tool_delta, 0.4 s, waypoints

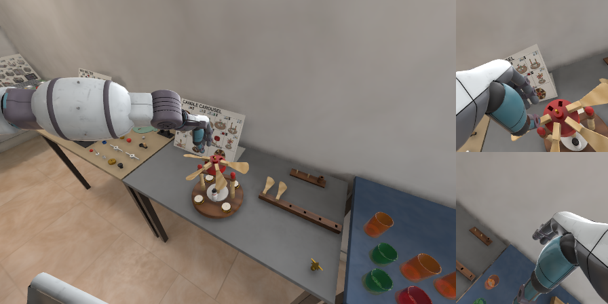R 555 224 297, 0 100 0, 31 0 95, 119, tips 21 -14 152, 30 130 154, 6 130 155. L -93 461 550, 9 100 2, -26 5 -97, 20, tips 21 -38 153, 33 -78 154, 9 -78 154. Base. Head 18 42. Camera 1556, 0 67 74, 100 0 0

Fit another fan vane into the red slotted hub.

Rt500500500 L500500500500500500499t500499500i500501500m500500500 B499508479
